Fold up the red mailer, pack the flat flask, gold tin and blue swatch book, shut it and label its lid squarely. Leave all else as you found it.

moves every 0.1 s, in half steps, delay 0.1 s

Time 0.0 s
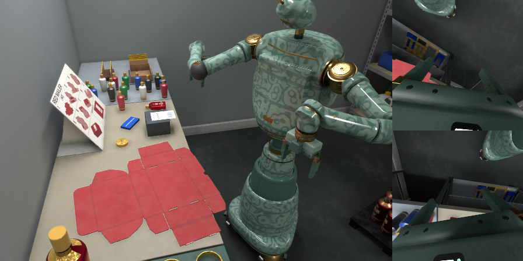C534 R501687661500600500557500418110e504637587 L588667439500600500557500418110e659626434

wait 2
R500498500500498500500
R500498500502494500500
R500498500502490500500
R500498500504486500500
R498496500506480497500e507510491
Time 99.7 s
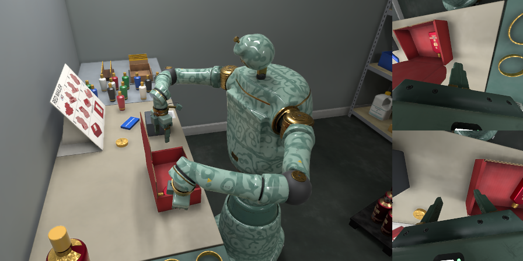C534 R458692526499600500562500421075e467646597 L485678410487591540492540409000e564638386

R466502612502482498500
R459502606502482500500
R447502601502482500500
R436500594502482500500
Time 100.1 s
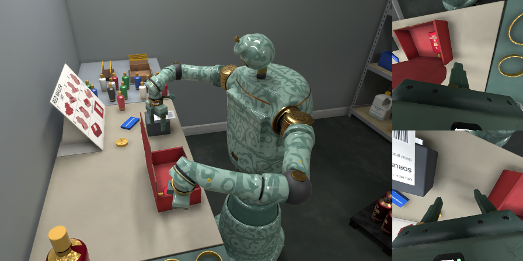C534 R449692548500600500572500430075e476647614 L485678410487591540492540409000e564638386

R428500589502482500500
R423500585502482502500
R421500583502482502500
R421500581502482502500
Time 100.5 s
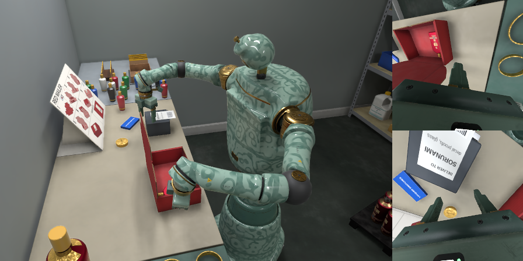C534 R434692566500600500580500440075e480647620 L485678410487591540492540409000e564638386

R419500582502482500500
R419500582500482500500
R417500584500482502500
R417502582502482504500
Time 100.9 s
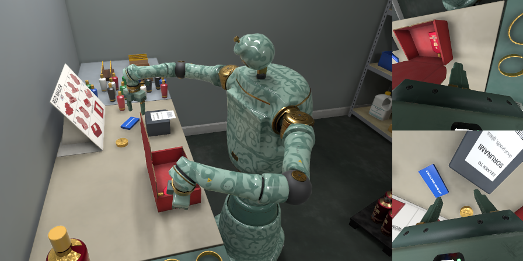C534 R417692584501600500587499451075e479648618 L485678410487591540492540408000e564638386

R434522566502482502500
R457556540500482502500
R480566518500486502500
R493544507502492502500
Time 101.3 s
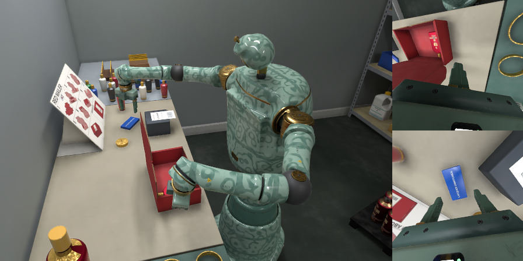C534 R408701594500600500593499462075e476652613 L485678410487591540492540408000e564638386

R498518500
hold
R500500500500500502500
hold
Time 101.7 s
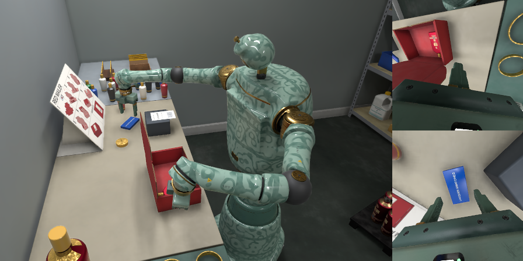C534 R407704594500600500593500464075e476653613 L485678410487591540492540409000e564638386

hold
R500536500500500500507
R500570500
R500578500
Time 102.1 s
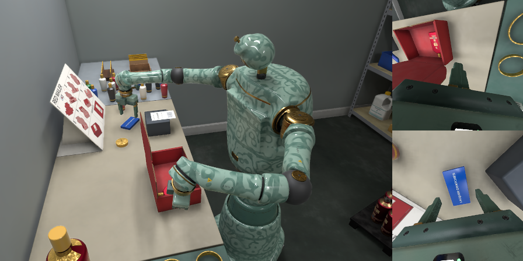C534 R407711594500600501593501464082e477656612 L485678410487591540492540409000e564638386

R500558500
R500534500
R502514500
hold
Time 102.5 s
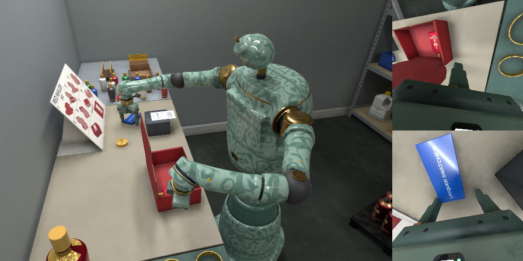C534 R407719594500600501593501464082e477660611 L485678410487591540492540409000e564638386

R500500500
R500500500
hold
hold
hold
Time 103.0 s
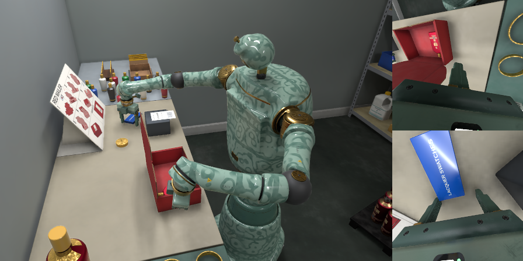C534 R407719594499600501593501464082e477660611 L485678410487591540492540409000e564638386

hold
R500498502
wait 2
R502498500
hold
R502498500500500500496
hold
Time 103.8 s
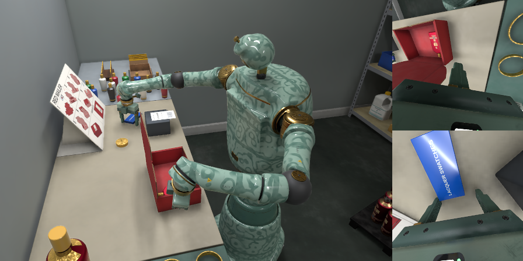C534 R407719594499600501593501464081e477660611 L485678410487591540492540409000e564638386

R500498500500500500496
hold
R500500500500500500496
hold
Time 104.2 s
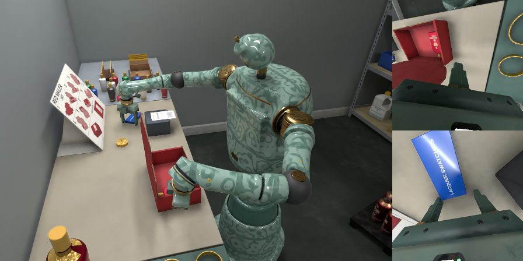C534 R407719594499600501593501464070e477659611 L485678410487591540492540409000e564638386

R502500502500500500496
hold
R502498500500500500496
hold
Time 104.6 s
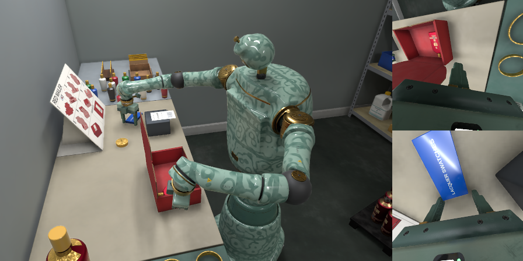C534 R407719594500600501593501464062e477660611 L485678410487591540492540409000e564638386

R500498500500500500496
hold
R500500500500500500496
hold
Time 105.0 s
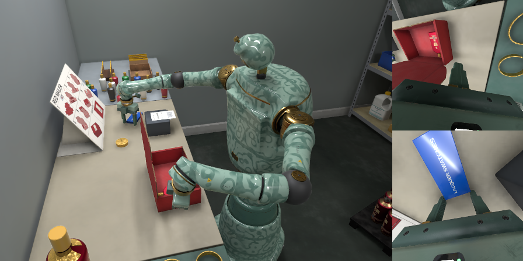C534 R407719594500600501593501464054e477660611 L485678410487591540492540409000e564638386

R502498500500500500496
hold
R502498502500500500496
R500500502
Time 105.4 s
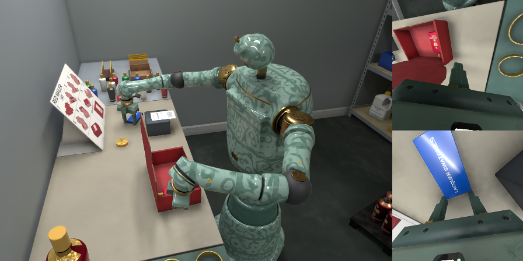C534 R407719594500600501593501464046e477659611 L485678410487591540492540409000e564638386

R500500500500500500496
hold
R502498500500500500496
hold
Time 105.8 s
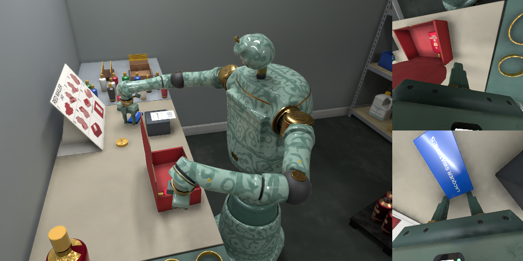C534 R407719594500600501593501464038e477660611 L485678410487591540492540409000e564638386

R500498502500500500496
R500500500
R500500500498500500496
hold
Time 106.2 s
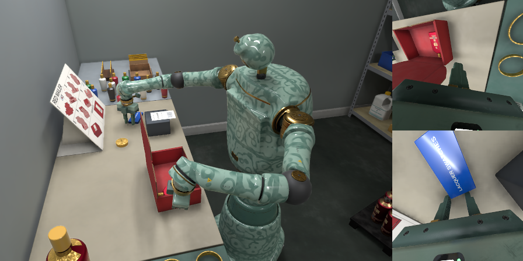C534 R407719594500600501593500464030e477660611 L485678410487591540492540409000e564638386

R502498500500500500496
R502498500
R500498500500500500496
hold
